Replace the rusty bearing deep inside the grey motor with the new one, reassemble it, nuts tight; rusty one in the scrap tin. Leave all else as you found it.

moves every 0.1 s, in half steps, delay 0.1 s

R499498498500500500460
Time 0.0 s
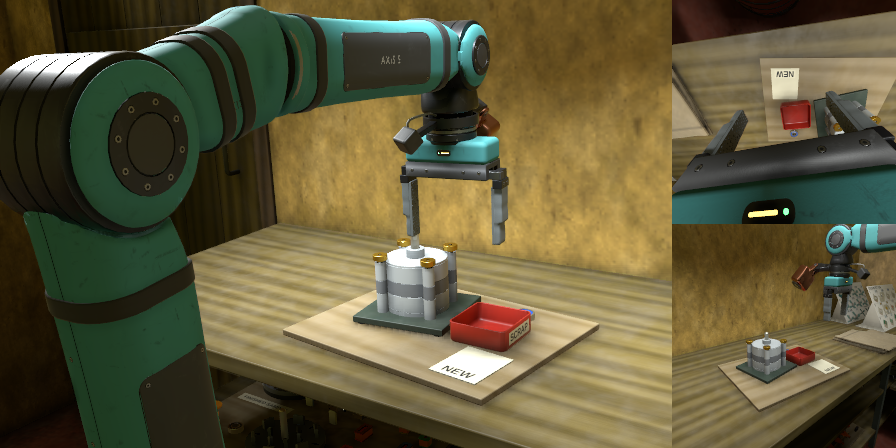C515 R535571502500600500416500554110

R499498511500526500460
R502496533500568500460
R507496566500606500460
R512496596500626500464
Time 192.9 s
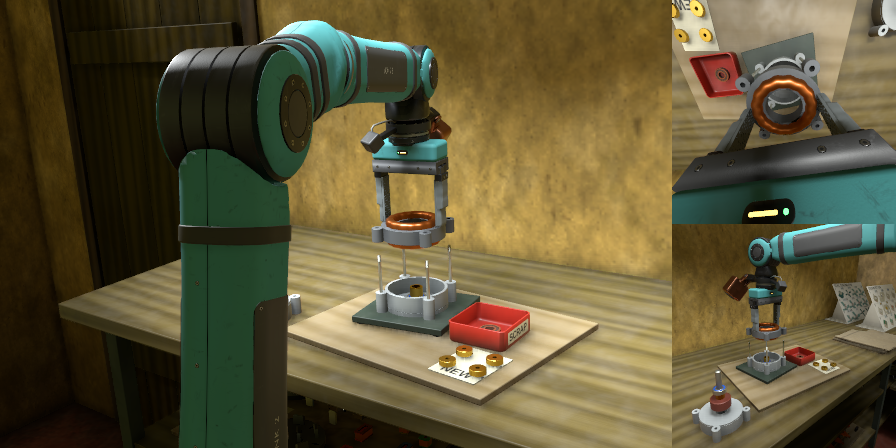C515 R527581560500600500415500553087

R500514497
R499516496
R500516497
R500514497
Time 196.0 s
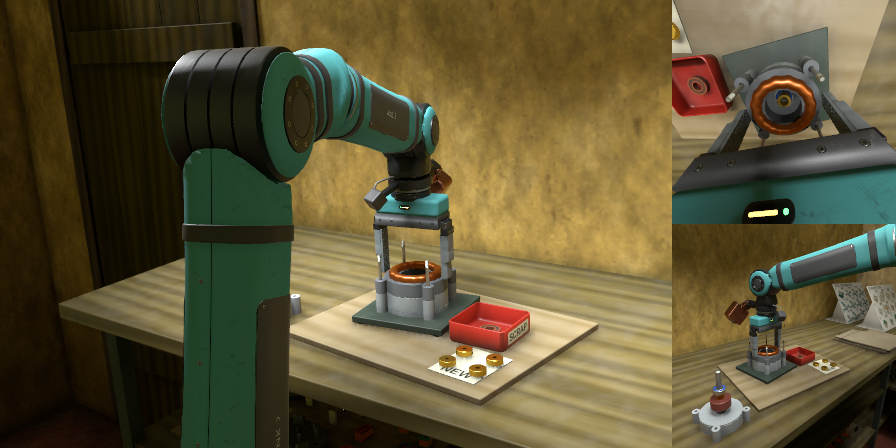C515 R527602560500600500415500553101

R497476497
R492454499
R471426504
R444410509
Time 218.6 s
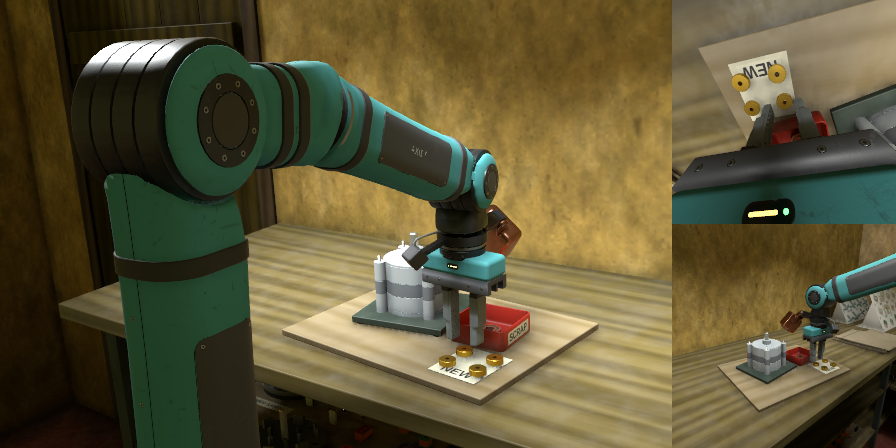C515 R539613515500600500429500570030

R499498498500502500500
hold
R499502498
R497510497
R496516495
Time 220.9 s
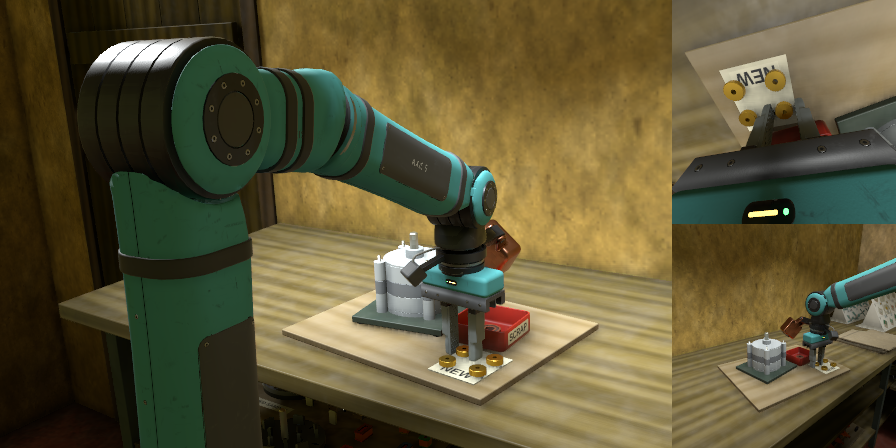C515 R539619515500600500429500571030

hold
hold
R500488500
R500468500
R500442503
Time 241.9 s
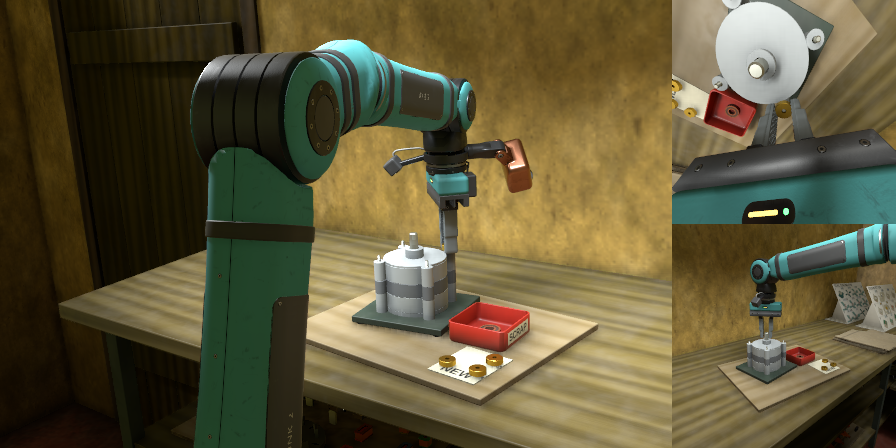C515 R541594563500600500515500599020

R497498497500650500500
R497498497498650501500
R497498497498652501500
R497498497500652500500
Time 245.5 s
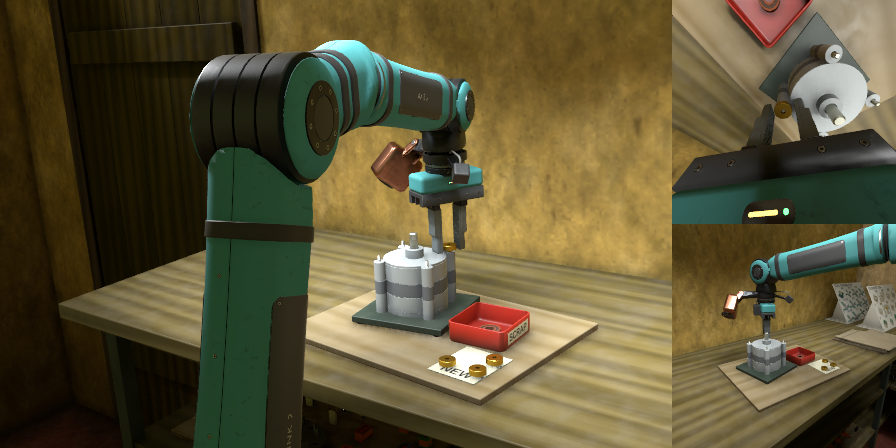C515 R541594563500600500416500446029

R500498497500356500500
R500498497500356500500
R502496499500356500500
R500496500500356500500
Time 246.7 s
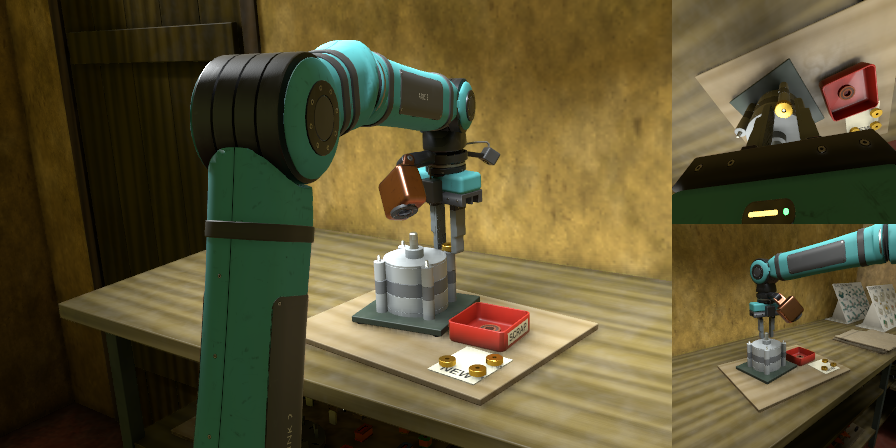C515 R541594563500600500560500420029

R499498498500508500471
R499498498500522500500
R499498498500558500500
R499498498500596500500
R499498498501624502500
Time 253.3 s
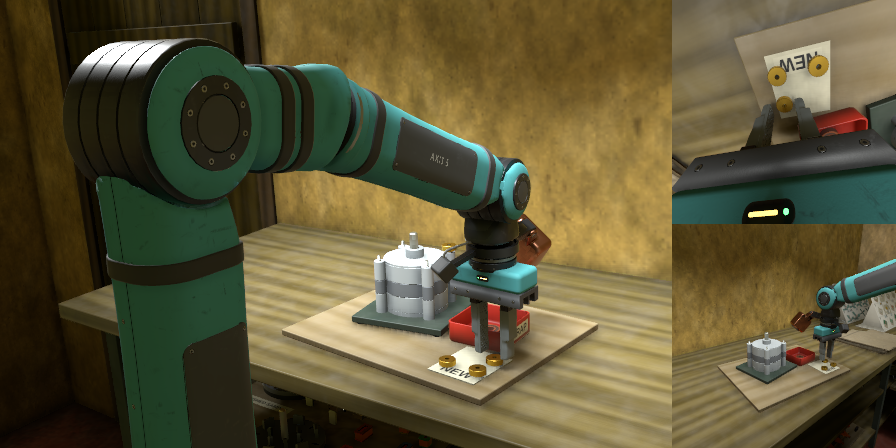C515 R548616506500600500429500570031

R499518498
hold
R499504498
R499500498
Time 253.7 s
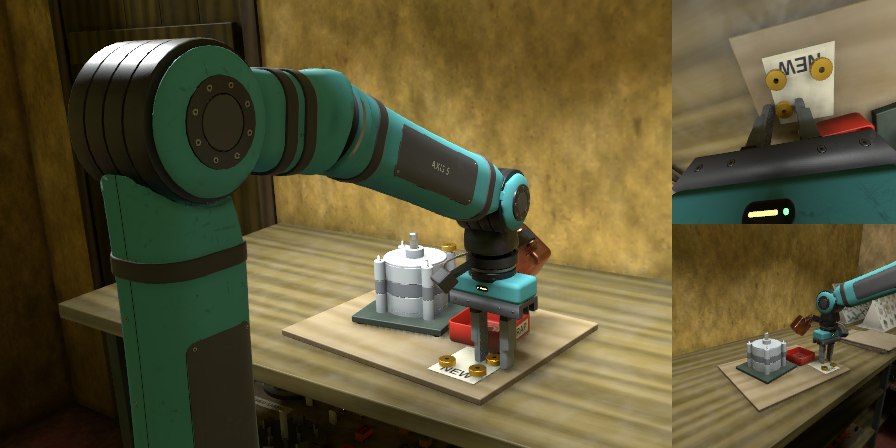C515 R548619506500600500429500570031

hold
hold
R499498498500500500469
hold
hold
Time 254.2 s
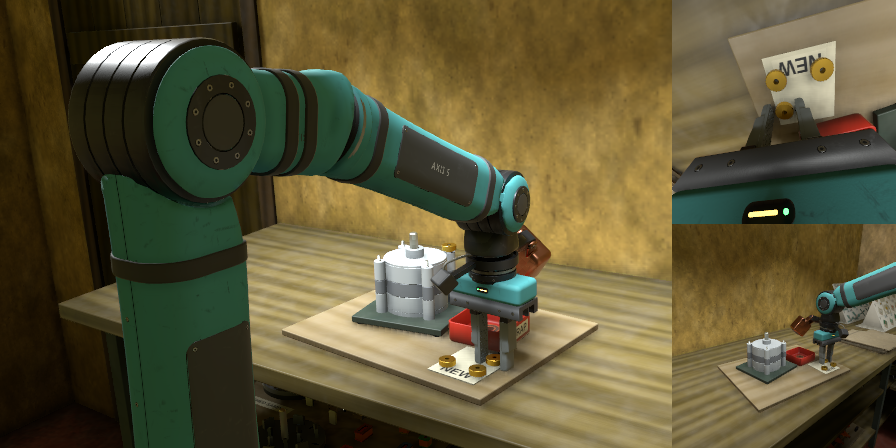C515 R548619506500600500429500570022

hold
R499486498
R497466500
R495438504500482500500
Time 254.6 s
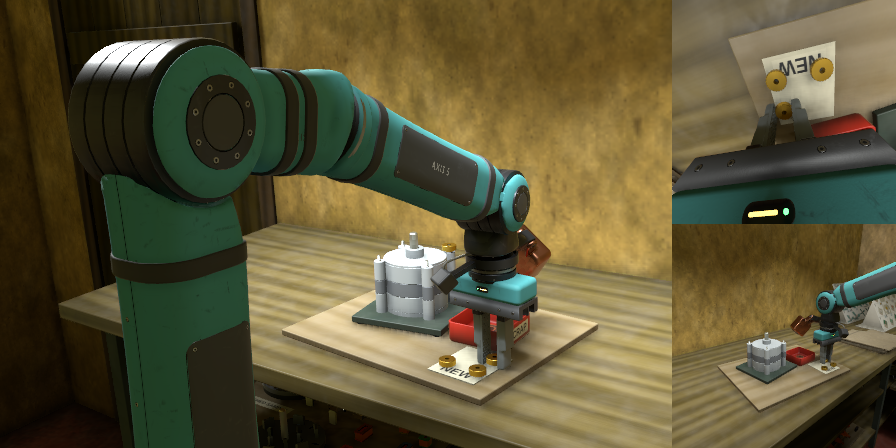C515 R548618506500600500429500570022

R492414509500450500500
R485400519500412500500
R477396531500384500500
R466402543500368500500
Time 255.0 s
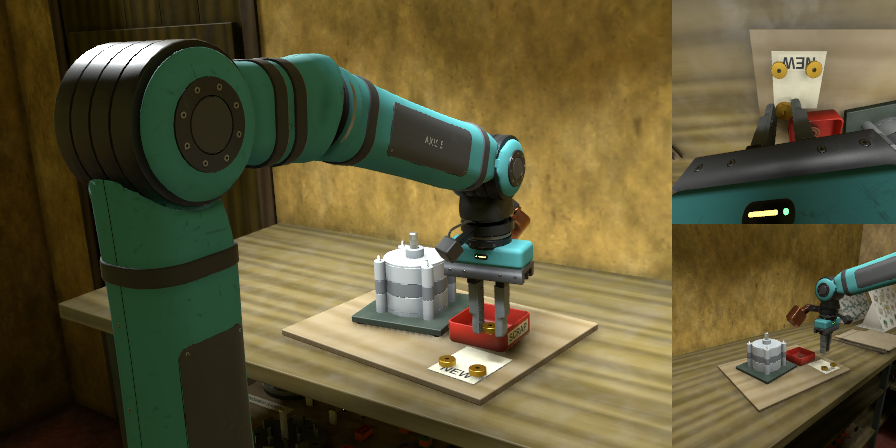C515 R546603509500600500408500539022

R456412557500362500500
R450424567498358501500
R444436575498358501500
R439450582498356501500
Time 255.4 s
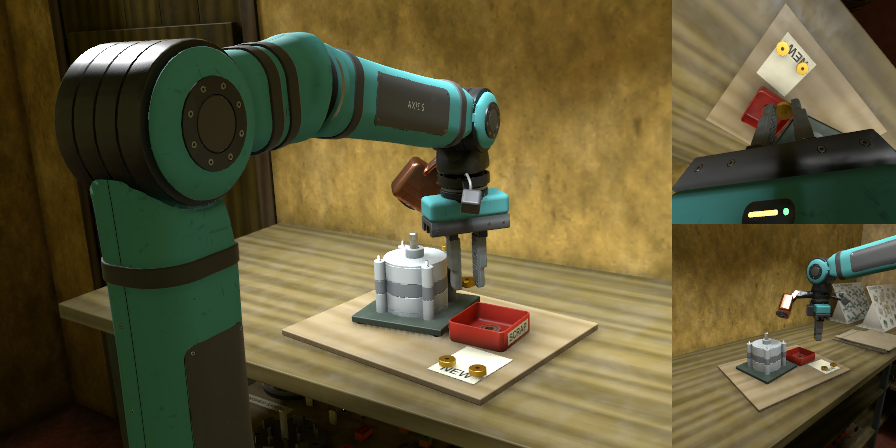C515 R539591519501600500407501463022

R436462588500356503500
R433470590501356502500
R431478592501356502500
R431486592500356500500
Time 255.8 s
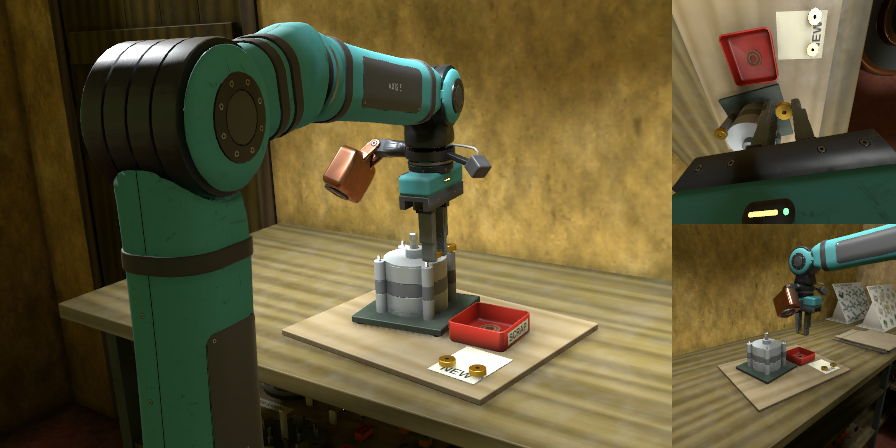C515 R529586533500600500461500408022

R430490593500356500500
R431498592500356500500
R434504589500358500500
R444510578500358500500
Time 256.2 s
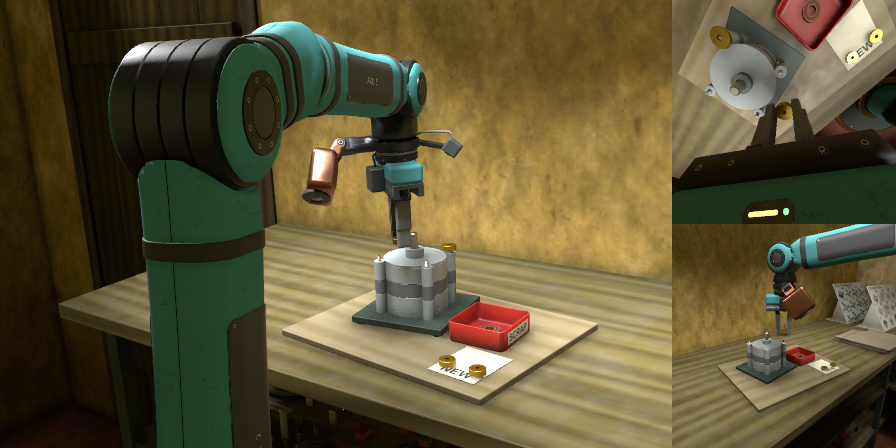C515 R518585548500600500539500408022

R456516559500356500500
R470518539500380500500
R485514519500422500500
R492510507
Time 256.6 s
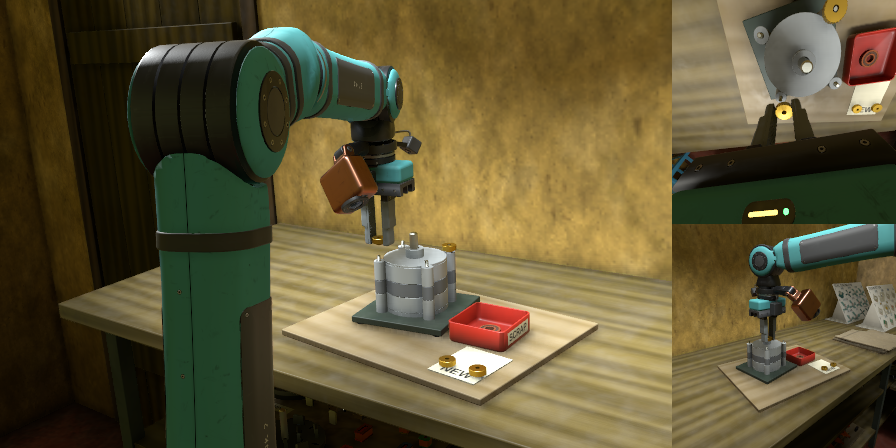C515 R512588556500600500588500453022

hold
R500502497
hold
hold
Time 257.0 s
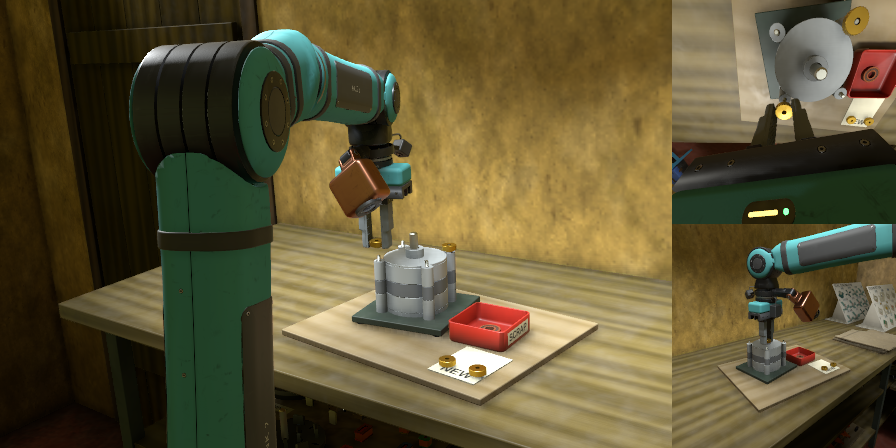C515 R512589556500600500591500458022

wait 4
R500496497
hold
hold
R503504500
R504512502
R504516502
R503516500
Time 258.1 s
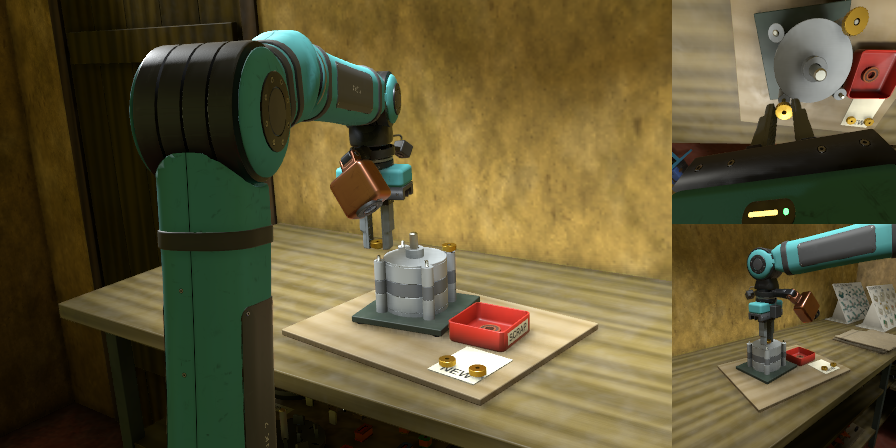C515 R512590556500600500591500458022

R502514499
R500514497
R500512497
R500512497
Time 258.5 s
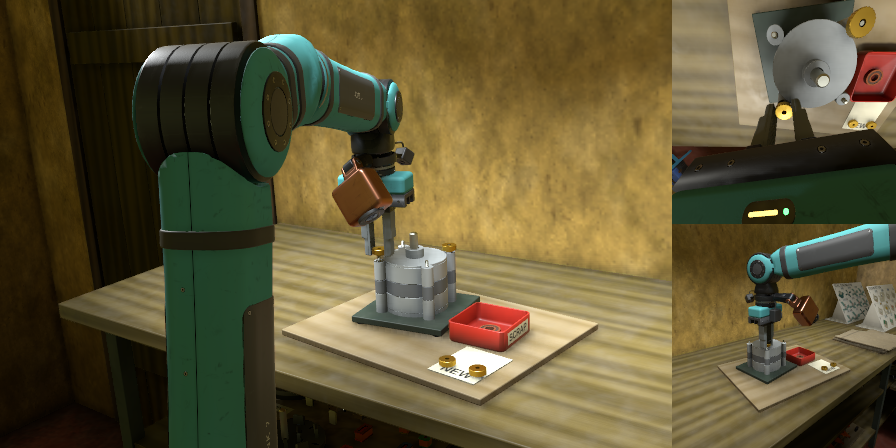C515 R513592557500600500591500458022

R500514497
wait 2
R499504498
R499498498
hold
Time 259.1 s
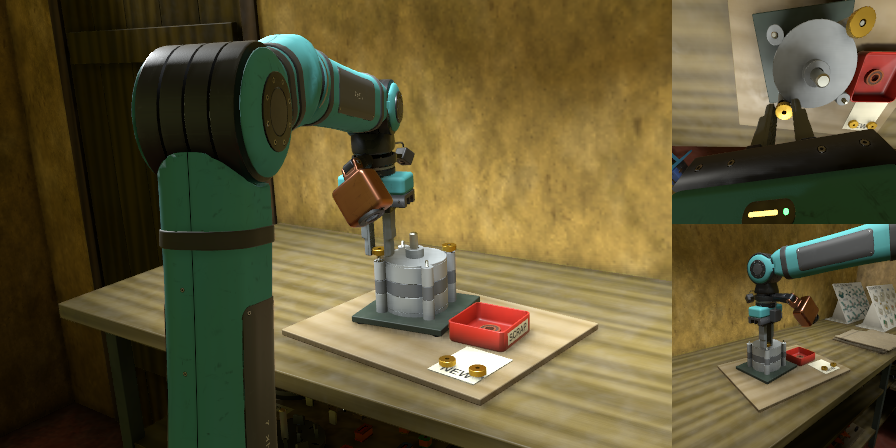C515 R513592557500600500591500458022

hold
R502500499
R500500500
hold
R497500500
R497500497
hold
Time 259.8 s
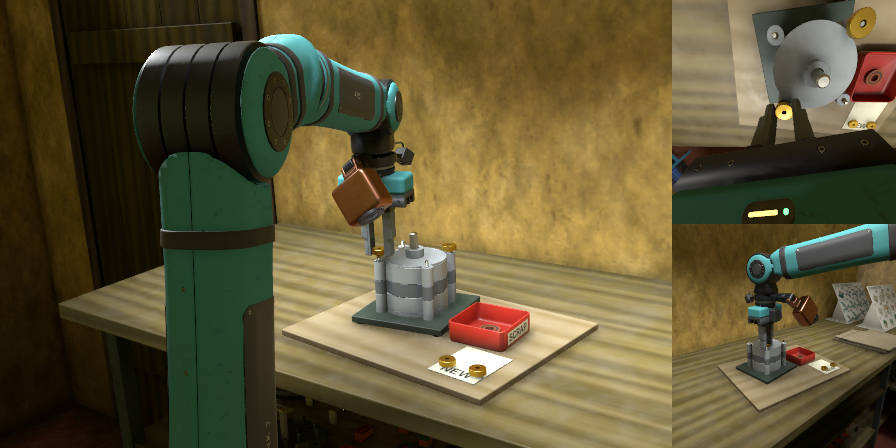C515 R513592557500600500591500458022

R500500494
hold
R503496495
R503496497
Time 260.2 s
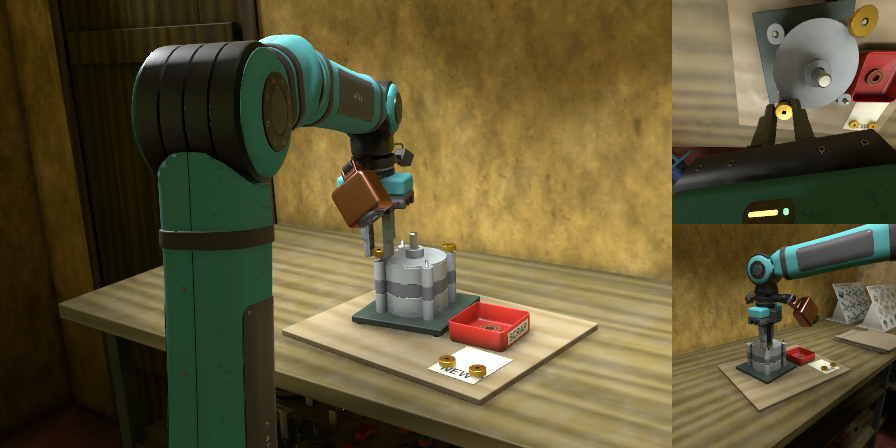C515 R512593557500600500591500458022

R504496499
R503496500
R502498499
R502500499
R502504499
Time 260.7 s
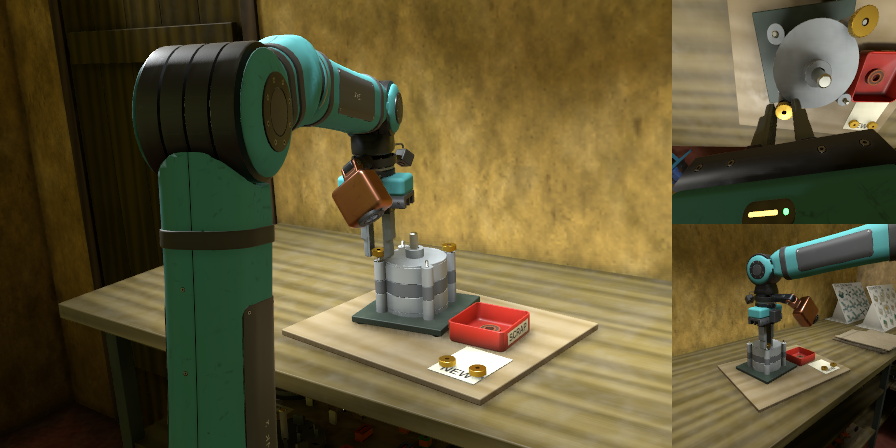C515 R512593557500600500591500458022

R502508499
R500508497
hold
hold
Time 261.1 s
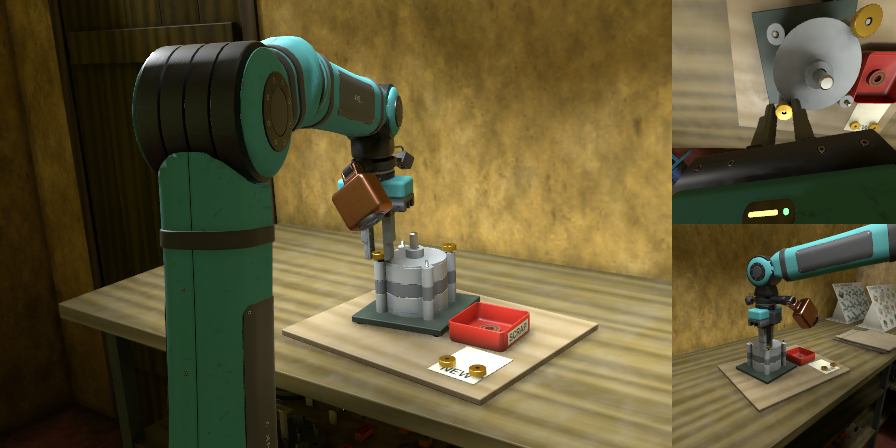C515 R512594557500600500591500458021

hold
R502500496500514500500
R502500496500536500500
R502500496500574500500
R503500495500610500500
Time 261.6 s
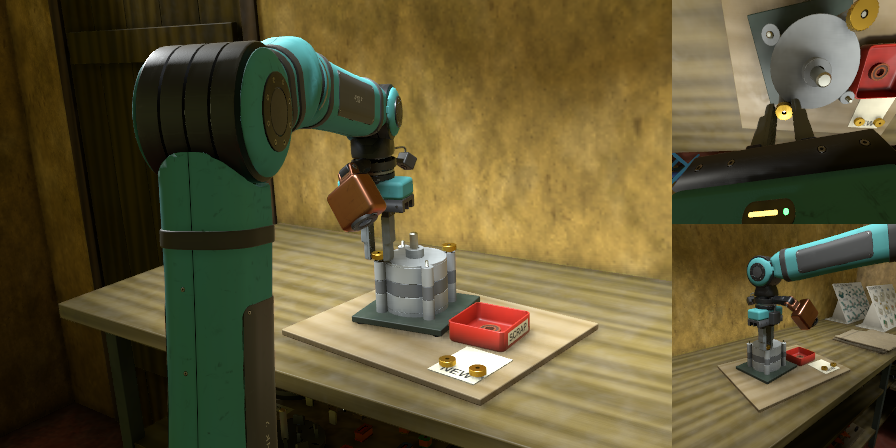C515 R512594557500600500586500448021

R503500495500634500500
R503500495500646500500
R502500493500650500500
R502500493500652500500
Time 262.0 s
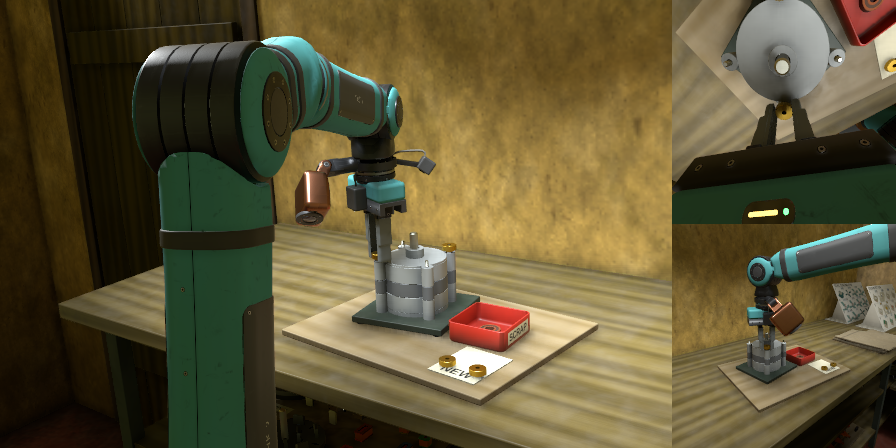C515 R513594556500600500521500402021

R501500492500652500500
R501500492500652500500
R499500490500654500500
R499500490500652500500
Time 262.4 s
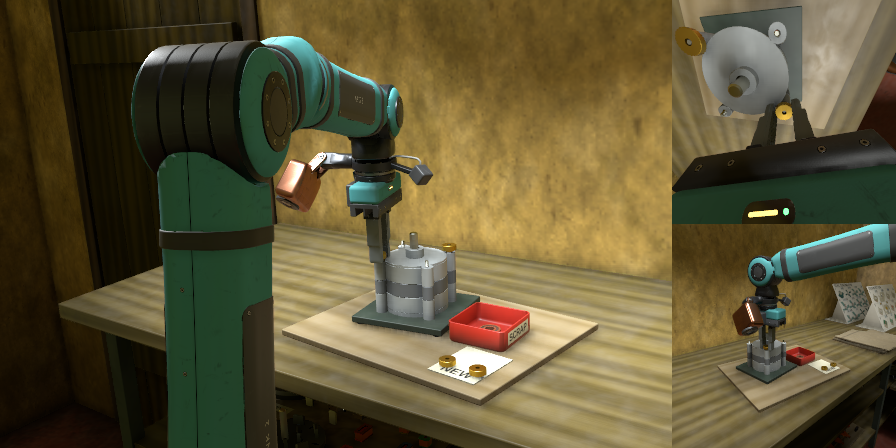C515 R513594556500600500442500419021

R498500491500650500500
R498500491500648500500
R496500493500648500500
R496500493500646500500
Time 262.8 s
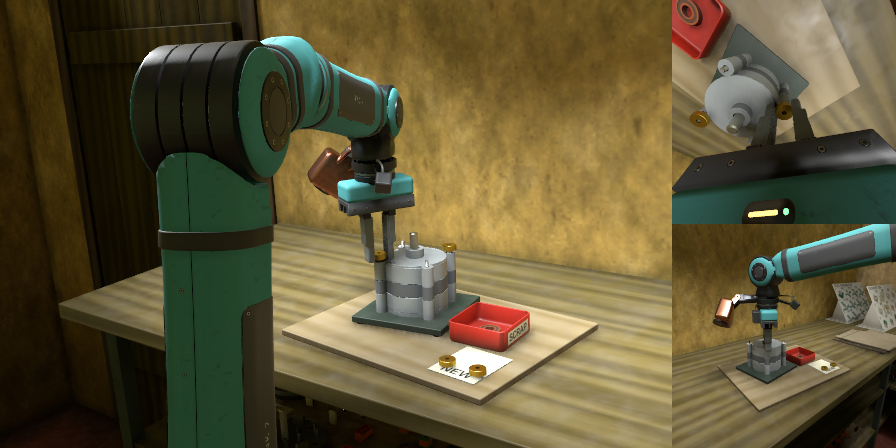C515 R512594556500600500401500487021

R496500495499646498500
R496500495500646500500
R496500498500646500500
R496500498498646501500
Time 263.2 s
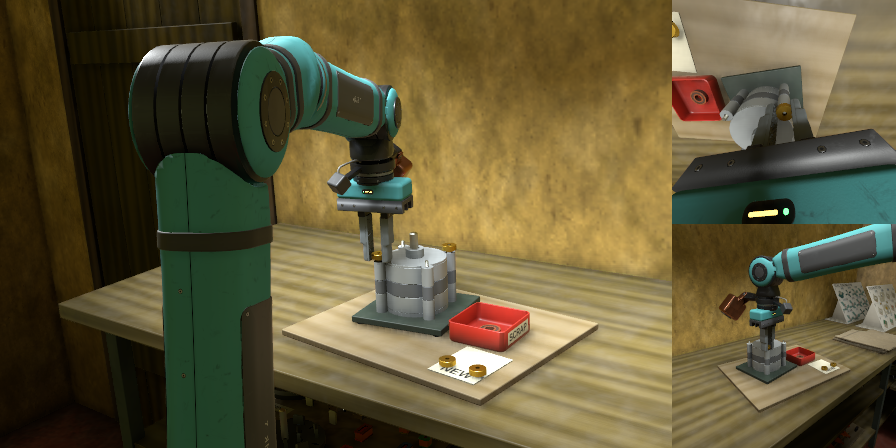C515 R512594556500600501422499562020

R497500497498646501500
R499500498498648501500
R499500498498650501500
R500498500498652501500
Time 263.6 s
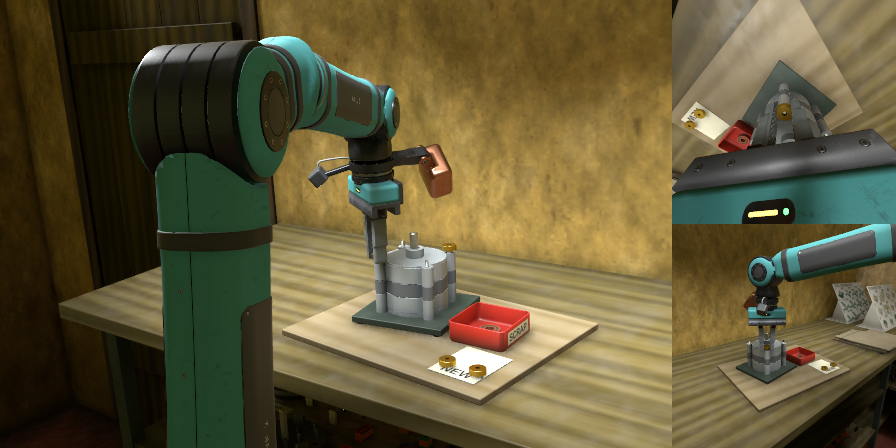C515 R511594556500600501491499600020

R500498500498654501500
R502498499498654501500
R502498499498654501500
R503498497498652501500
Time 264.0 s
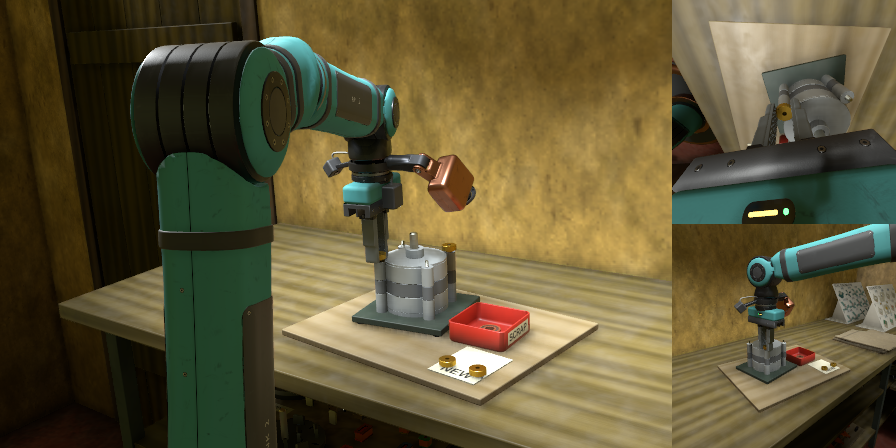C515 R512594557500600501560499580020

R503498497498652501500
R503498495500652503500
R503498495500624503500
R500498494500580503500
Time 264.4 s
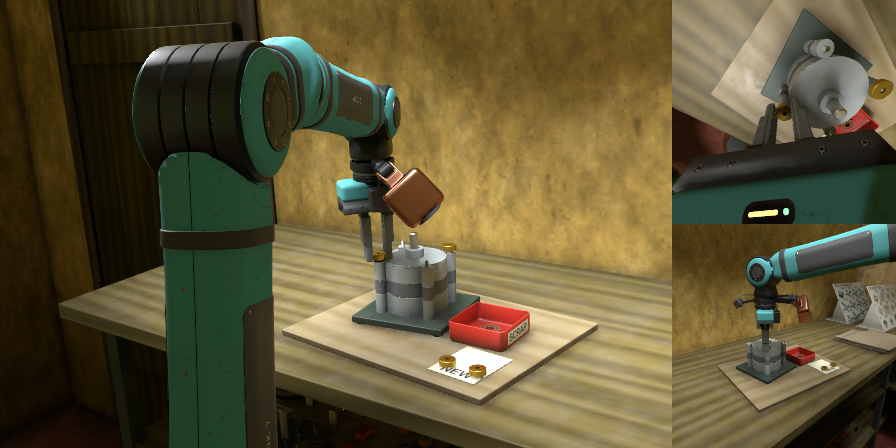C515 R512594557500600501600500502020

R500498494498538501500
hold
hold
hold
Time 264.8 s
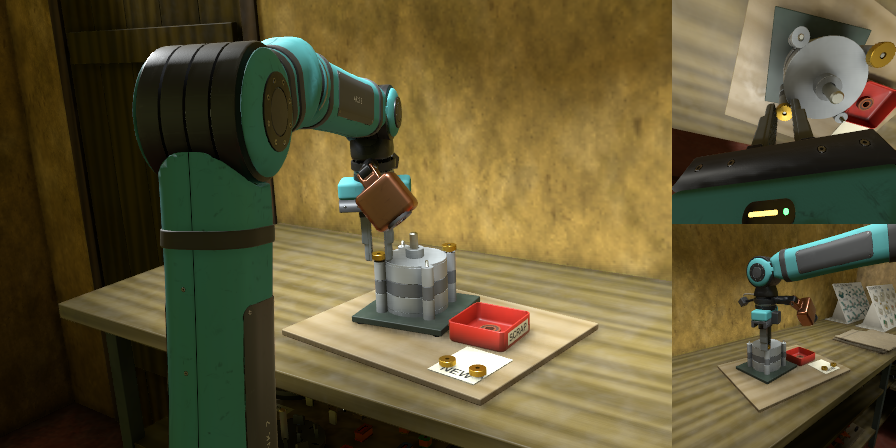C515 R512594557500600500599500485020

R498498494498498501510
R498498491498486501509
R499496490500464500500
R501496492500426500500
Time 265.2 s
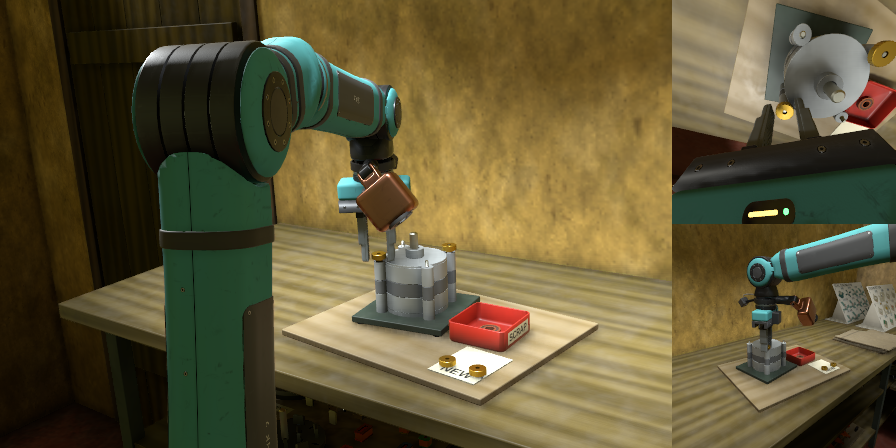C515 R512594556500600500600500492029

R500496494500392500500
R500496497500366500500
R499498498500354500500
R499498498500350500500
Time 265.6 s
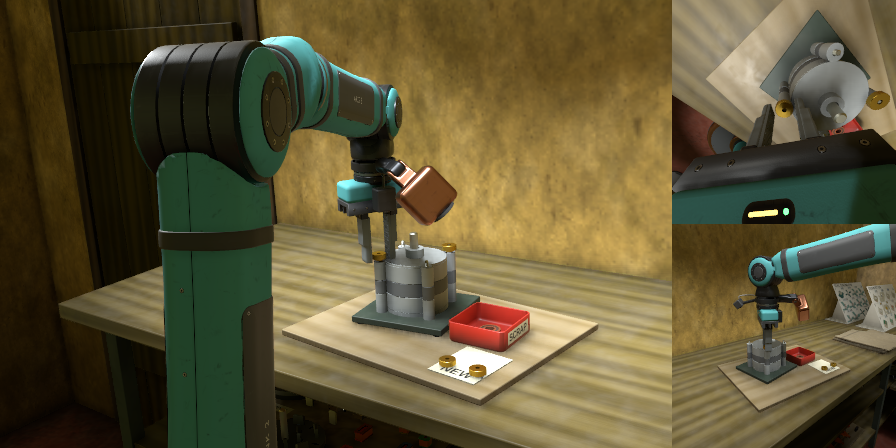C515 R512594556500600500584500554029

R500498497500350500500
R500496497502348499500
R500496497502348499500
R500496497502348499500
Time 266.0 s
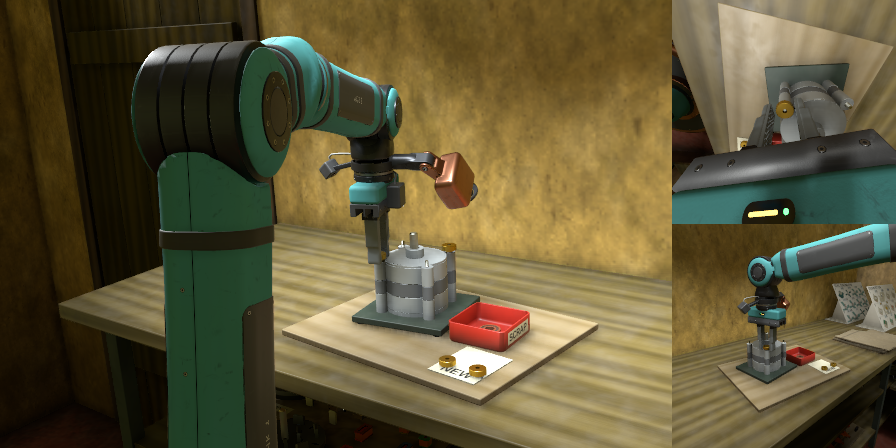C515 R512594556500600500516500599029

R500498497500348500500
R500498497500350500500
R500498497501350502500
R500496497501350502500
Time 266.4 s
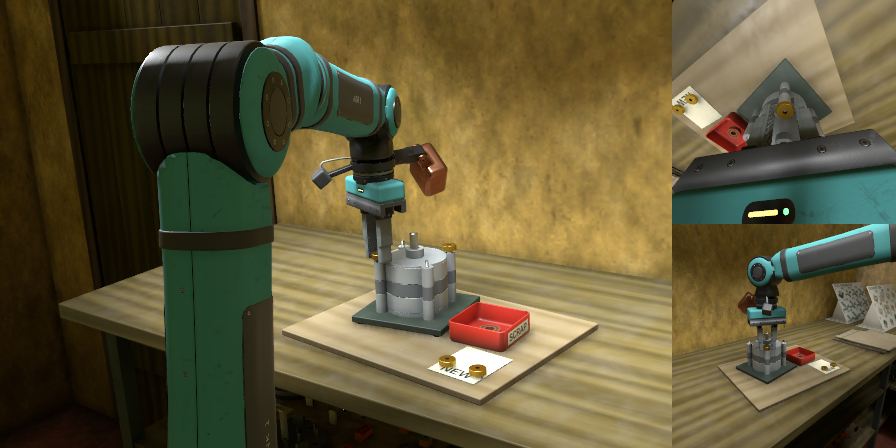C515 R512594556500600500438501578029

R500496497501348502500
R500496497500348500500
R499498498500348500500
R500498500500348500500
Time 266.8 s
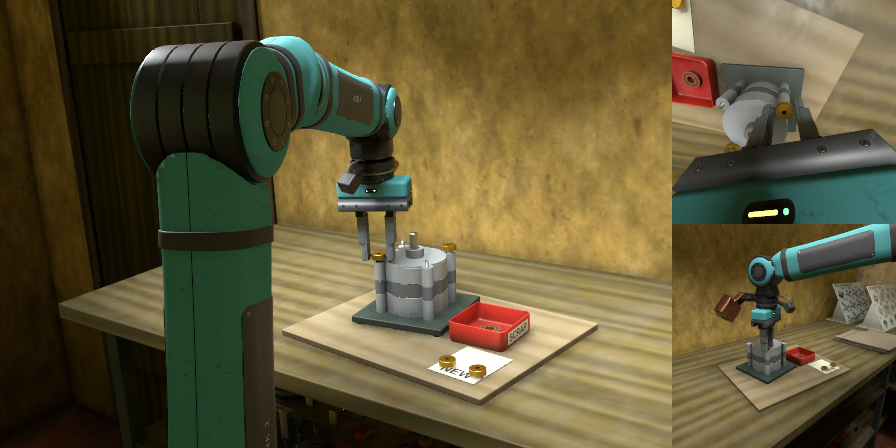C515 R512594556500600500400500506029

R502498499501348502500
R502498499501348502500
R500496497500350500500
R500496497500350500500
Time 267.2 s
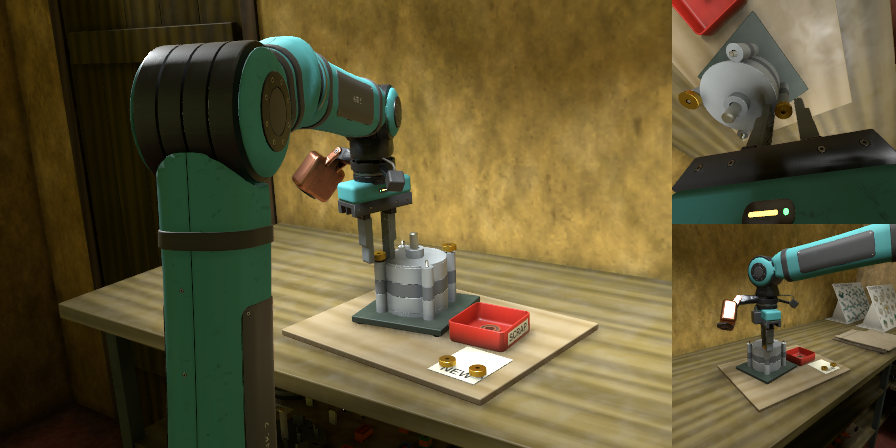C515 R512594556500600500422500437029

R500496497500350500500
R500498497498348501500
R500498497500348500500
R499498498499348498500
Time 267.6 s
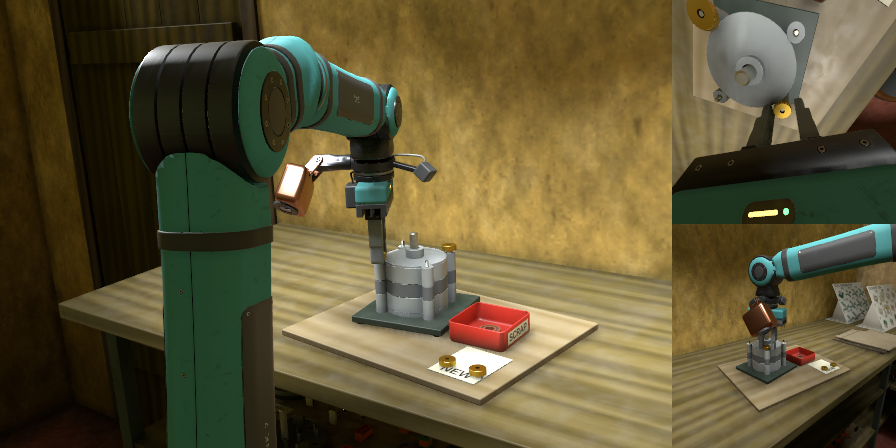C515 R512594556500600501504501400029

R499498498499348498500
R499496498499348498500
R502498499500356500500
R502496499500396500500
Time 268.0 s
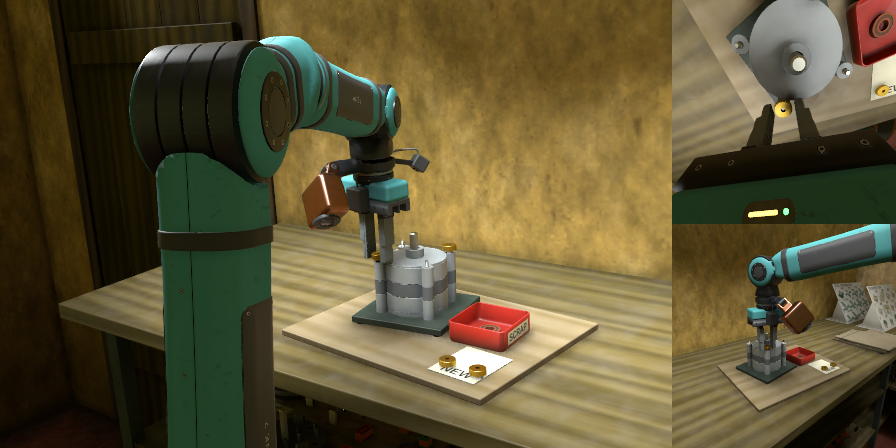C515 R512594556500600500577500436029

R500498497500440500500
hold
hold
hold
